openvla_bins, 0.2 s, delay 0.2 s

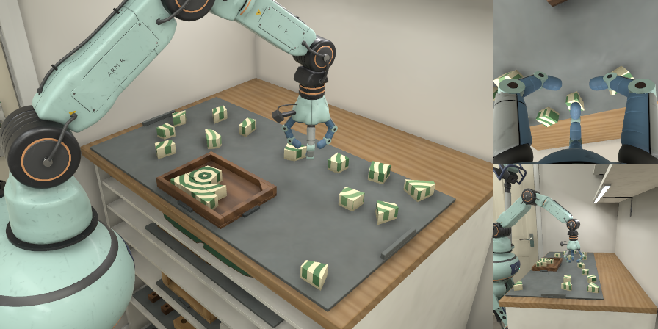R 154 -34 1251, 2 85 52, 7 -52 85, 45, tips 0 -31 132, 26 15 133, -27 15 133. Base. Camera 1592, -3 -85 -52

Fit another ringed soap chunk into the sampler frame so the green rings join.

147 127 137 128 111 118 82 128 128 128 128 128 128 128 128 128 128 128 128
